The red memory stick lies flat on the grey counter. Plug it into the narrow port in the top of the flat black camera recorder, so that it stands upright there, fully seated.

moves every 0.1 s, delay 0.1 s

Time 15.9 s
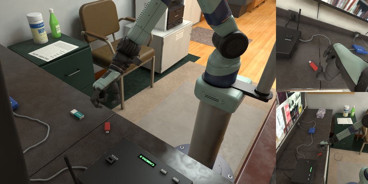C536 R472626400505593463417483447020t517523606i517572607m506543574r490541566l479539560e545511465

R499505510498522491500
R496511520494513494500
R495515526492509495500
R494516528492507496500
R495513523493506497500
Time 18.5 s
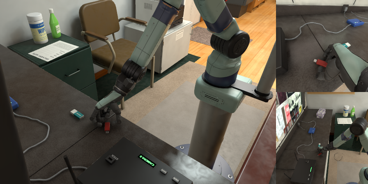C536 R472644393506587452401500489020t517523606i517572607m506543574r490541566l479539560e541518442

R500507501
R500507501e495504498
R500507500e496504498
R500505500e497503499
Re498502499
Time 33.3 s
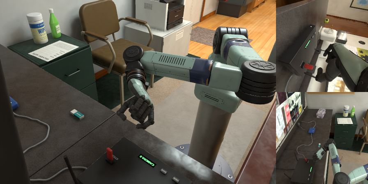C536 R494612363448549430578493437027t516518607i516576608m506544574r490540566l478539560e583580375

hold
hold
hold
hold
hold
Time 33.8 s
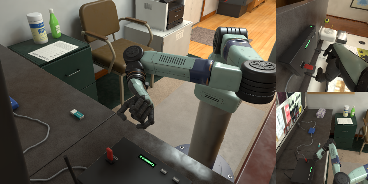C536 R494612363448549430578493437027t516518607i516576608m506544574r490540566l478539560e583580375

hold
hold
hold
hold
hold
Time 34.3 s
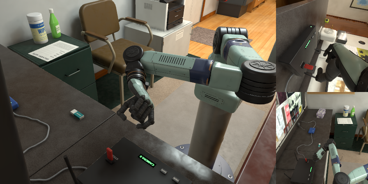C536 R494612363448549430578493437027t516518607i516576608m506544574r490540566l478539560e583580375

done
